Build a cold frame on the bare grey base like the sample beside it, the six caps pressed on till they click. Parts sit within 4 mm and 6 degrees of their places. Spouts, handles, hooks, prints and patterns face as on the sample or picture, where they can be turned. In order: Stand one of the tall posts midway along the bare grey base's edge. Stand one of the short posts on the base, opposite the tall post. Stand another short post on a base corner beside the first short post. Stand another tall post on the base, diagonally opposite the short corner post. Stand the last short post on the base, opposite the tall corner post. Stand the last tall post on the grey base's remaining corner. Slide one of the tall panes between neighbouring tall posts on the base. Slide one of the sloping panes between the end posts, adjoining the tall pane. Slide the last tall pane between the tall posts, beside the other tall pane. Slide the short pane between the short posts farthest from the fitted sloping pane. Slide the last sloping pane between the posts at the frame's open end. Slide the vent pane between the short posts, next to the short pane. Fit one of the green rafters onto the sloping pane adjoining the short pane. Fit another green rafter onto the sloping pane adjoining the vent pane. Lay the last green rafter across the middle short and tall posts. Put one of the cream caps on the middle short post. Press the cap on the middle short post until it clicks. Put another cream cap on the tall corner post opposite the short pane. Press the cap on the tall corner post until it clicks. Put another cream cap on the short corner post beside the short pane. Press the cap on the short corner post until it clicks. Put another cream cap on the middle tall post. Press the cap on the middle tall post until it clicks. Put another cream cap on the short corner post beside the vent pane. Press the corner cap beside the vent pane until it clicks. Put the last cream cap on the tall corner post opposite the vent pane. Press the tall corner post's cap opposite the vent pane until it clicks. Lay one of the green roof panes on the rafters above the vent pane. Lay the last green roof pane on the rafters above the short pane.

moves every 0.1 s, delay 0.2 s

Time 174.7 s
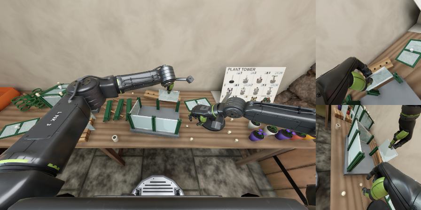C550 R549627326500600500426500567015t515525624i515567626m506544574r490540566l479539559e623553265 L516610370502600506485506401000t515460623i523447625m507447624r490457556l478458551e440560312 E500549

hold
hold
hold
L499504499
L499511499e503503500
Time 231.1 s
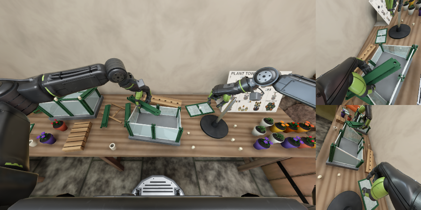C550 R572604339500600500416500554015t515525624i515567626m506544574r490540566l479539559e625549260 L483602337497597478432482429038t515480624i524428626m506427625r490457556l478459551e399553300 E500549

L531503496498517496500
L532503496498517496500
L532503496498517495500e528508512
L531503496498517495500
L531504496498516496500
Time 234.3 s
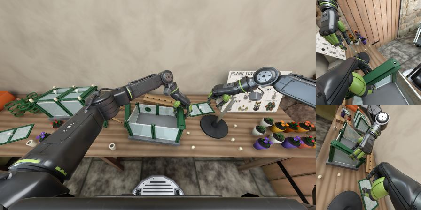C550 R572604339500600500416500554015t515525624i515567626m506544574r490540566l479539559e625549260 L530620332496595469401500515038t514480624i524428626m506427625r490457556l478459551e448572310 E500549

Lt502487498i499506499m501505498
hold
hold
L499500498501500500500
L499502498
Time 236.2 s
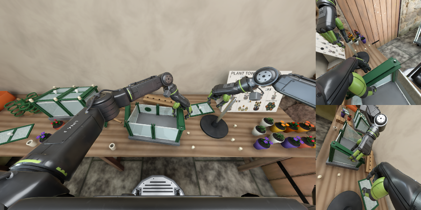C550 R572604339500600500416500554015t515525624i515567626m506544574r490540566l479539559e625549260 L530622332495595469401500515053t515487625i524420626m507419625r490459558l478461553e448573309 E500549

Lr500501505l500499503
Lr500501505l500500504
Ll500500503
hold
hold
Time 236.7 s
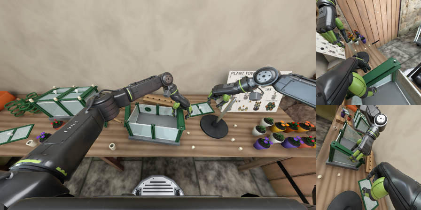C550 R572604339500600500416500554015t515525624i515567626m506544574r490540566l479539559e625549260 L530622333495595469401500515053t515487625i524420626m506420625r490460565l478461559e448573309 E500549

L499494498
L499488498
L495482500501500499500
L489479502502499499500
L476481507503498500500
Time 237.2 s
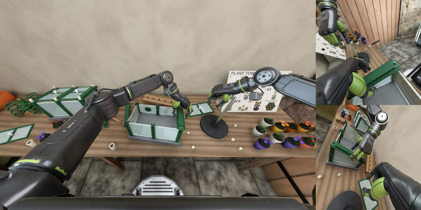C550 R572604339500600500416500554015t515525624i515567626m506544574r490540566l479539559e625549260 L529618333496595470401501515053t515487625i524420626m506420625r490460566l478461559e447571310 E500549

L462487511504497500500
L453491514504497499500e460494498
L449495516504497499500
L448497516505497500500
L449498515505497500500
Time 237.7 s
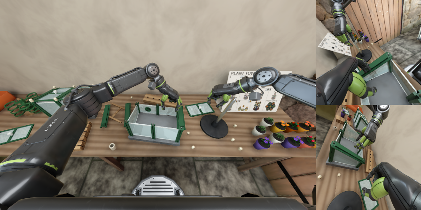C550 R572604339500600500416500554015t515525624i515567626m506544574r490540566l479539559e625549260 L510612340498597477400501510053t515487625i524420626m506420625r490460566l478461559e428568310 E500549

L450498516504497500500
L449498516504497499500e471498490
L449498516504497499500e472496489
L448498516504497500500e475496489
L448498516504497500500e479497490
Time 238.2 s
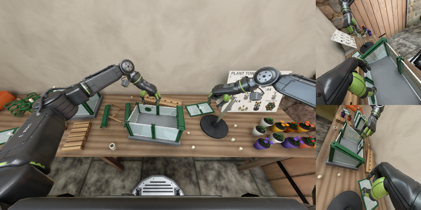C550 R572604339500600500416500554015t515525624i515567626m506544574r490540566l479539559e625549260 L482611350501599486400501504053t515487625i524420626m506420625r490460566l478461559e410567304 E500549

L449498516505497499500
L449502516505497499500
L450508515505497499500
L455519514505496499500
L462530511506496499500
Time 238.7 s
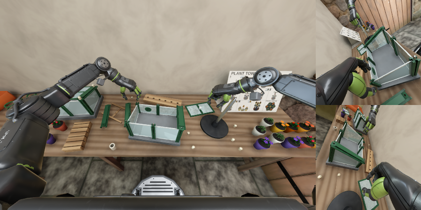C550 R572604339500600500416500554015t515525624i515567626m506544574r490540566l479539559e625549260 L455613361503600494400503498053t515487625i524420626m506420625r490460566l478461559e399567298 E500549

L473541507506496499500e495515493
L484547504506496499500
L493548501505497499500
L498546499504497499500
L500535498503498499500
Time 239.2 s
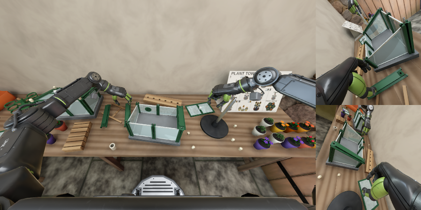C550 R572604339500600500416500554015t515525624i515567626m506544574r490540566l479539559e626549260 L442636365506600505401506491053t515487625i524420626m506420625r490460566l478461559e397577293 E500549

L500522498503499500500
L500511499
hold
hold
hold
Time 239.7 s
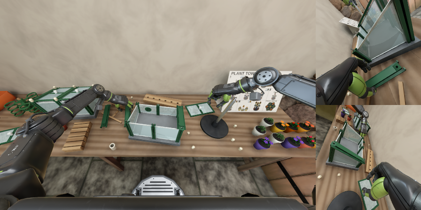C550 R572604339500600500416500554015t515525624i515567626m506544574r490540566l479539559e626549260 L442647365506599508401507490053t515487625i524420626m506420625r490460566l478461559e398583292 E500549

hold
hold
L501498499
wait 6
L500504499
L499509499500499499500
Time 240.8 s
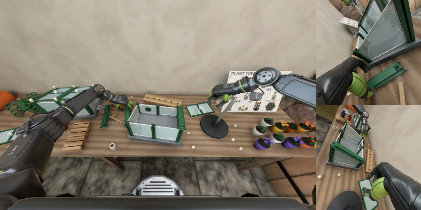C550 R572604339500600500416500554015t515525624i515567626m506544574r490540566l479539559e626549260 L442647365506599508401507490053t515487625i524420626m506420625r490460566l478461559e398583292 E500549

L499514498
L499517499
L500516499
L500513498
L499510499
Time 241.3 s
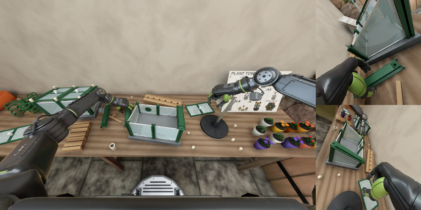C550 R572604339500600500416500554015t515525624i515567626m506544574r490540566l479539559e626549260 L442655365507599508401508489053t515487625i524420626m506420625r490460566l478461559e401587292 E500549

L500507499
L500503499
hold
hold
Lt500495500i500505500m500505501
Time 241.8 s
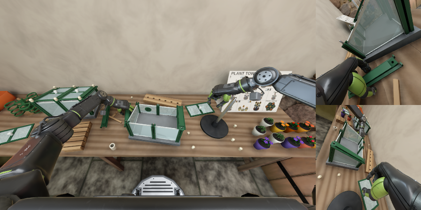C550 R572604339500600500416500554015t515525624i515567626m506544574r490540566l479539559e625549260 L442658365507599508401508489052t515487625i524420626m506420625r490460566l478461559e403588292 E500549

hold
Li500505500m500505500
Lt500496500i500506500m500506500
Lt500495500i500506500m500506500
Li500506500m500506500
Lt500497499i500501499m500501499
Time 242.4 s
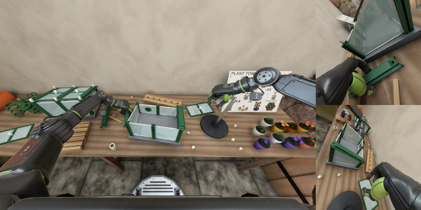C550 R572604339500600500416500554015t515525624i515567626m506544574r490540566l479539559e625549260 L442658365507599508401508489040t515482625i524428626m506427626r490460566l478461559e403588292 E500549

Lt500493498i499503499m500502498r500500499l501500499
Lt501488498i499504499m500504498r500500497l501500497
Lt501487498i499506499m500505498
Lm500506499r500500497
Li500507499r500500497l500500498
Lr500500497l500500498
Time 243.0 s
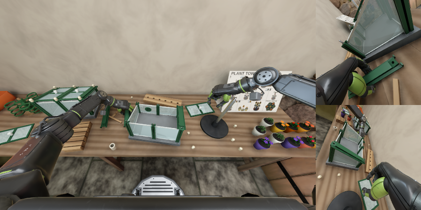C550 R572604339500600500416500554015t515525624i515567626m506544574r490540566l479539559e626549260 L442659365507599508401508489038t515481624i524428625m506428625r490460563l479461556e403588292 E500549

Lr500500497l501499498
Li499506499r500500497l501499498
hold
Lr500499497l500500498
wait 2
L499493499r499499499l500499499
L499487499e494492501
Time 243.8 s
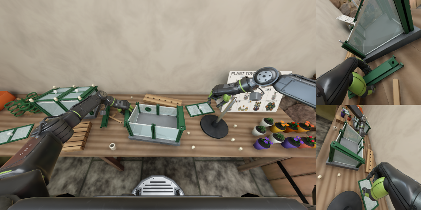C550 R572604339500600500416500554015t515525624i515567626m506544574r490540566l479539559e626549260 L442659365507599508401508489038t515481624i524429626m507428625r491459557l479460552e403588292 E500549

L499480499
L499475498500498500500r500498499l500499499
L496470496499492499500
L492467495498487499500
L489470494497484499500
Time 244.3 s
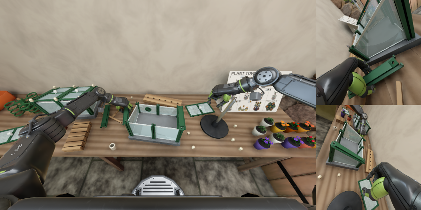C550 R572604339500600500416500554015t515525624i515567626m506544574r490540566l479539559e626549260 L442648364507599508402508483038t515481624i524429626m507428626r490457556l478458551e396583290 E500549

L489476494496483499500
L489481494496483500500
L489483494497482500500e483485488
L489485494497482500500
L489486493497482500500
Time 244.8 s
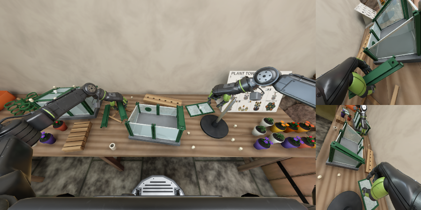C550 R572604339500600500416500554015t515525624i515567626m506544574r490540566l479539559e626549260 L436636362505600504412506453038t515481624i524429626m507428626r490457556l478458551e384576282 E500549

L490487493497483500500
L491487494497482500500
L493488494497482500500
L494488494497482501500
L496489494496482501500
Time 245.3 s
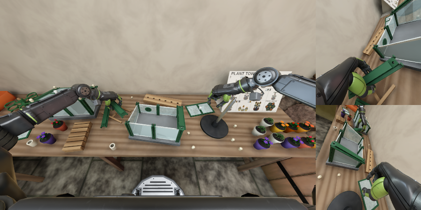C550 R572604339500600500416500554015t515525624i515567626m506544574r490540566l479539559e626549260 L430630359504600499433502426038t515481624i524429626m507428626r490457556l478458551e378570276 E500549

L497488494497482501500
L499489494497483502500
L501489494497483502500
L502489495497482502500e501494504
L503490495497482502500e502493506
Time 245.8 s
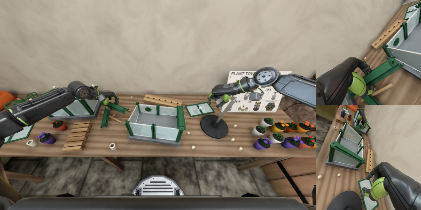C550 R572604339500600500416500554015t515525624i515567626m506544574r490540566l479539559e626549260 L429625356501600494461495408038t515481624i524429626m507428626r490457556l478458551e375566274 E500549

L505490495497482502500
L506490495498482502500
L507490495498482502500
L508490495497482502500
L509490495497482503500
